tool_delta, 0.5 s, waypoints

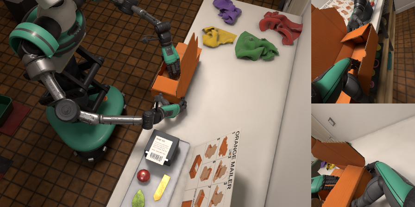R 82 1214 805, 4 40 92, 97 19 -12, 96, tips 16 -9 122, 21 100 126, 4 107 125, -13 107 122, -28 104 102. L 66 1253 1014, 3 100 8, -36 -6 93, 96, tips 15 8 122, 21 -106 124, 4 -106 125, -12 -107 122, -28 -104 102. Base. Camera 2073, 0 84 54, 100 0 0

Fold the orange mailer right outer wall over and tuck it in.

R512500512481505526486t501501500i499491502m500500500r500500500l501499500 L502504517493502501486t500500500i500500501m502511504l500500500 B500500500
